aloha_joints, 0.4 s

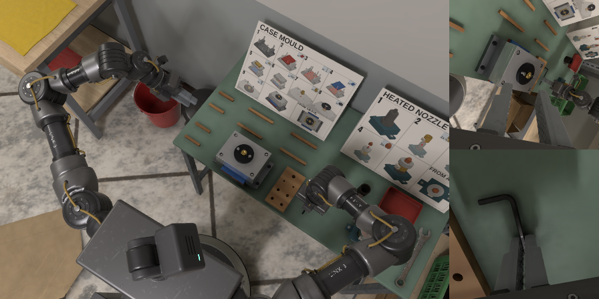R joints 96 35 -117 109 -67 -3 -10, 482 -260 13, 0 0 -100, -13 -99 0, 4. L joints 100 60 -80 111 -61 25 -10, 520 238 277, 19 -68 -71, 19 -68 70, 28. Torso joints 705. Base. Camera 82 -179 1347, 30 20 -93, 51 -86 -2
[1.737, 1.051, -1.391, 1.944, -1.059, 0.439, -0.172, 0.25, 1.680, 0.615, -2.034, 1.908, -1.165, -0.045, -0.175, 0.04, 0.705, 0.000, 0.000, 0.000]

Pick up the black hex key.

[1.737, 1.053, -1.391, 1.945, -1.059, 0.439, -0.172, 0.25, 1.742, 0.610, -2.011, 1.956, -1.210, -0.016, -0.167, 0.00, 0.705, 0.000, 0.000, 0.000]
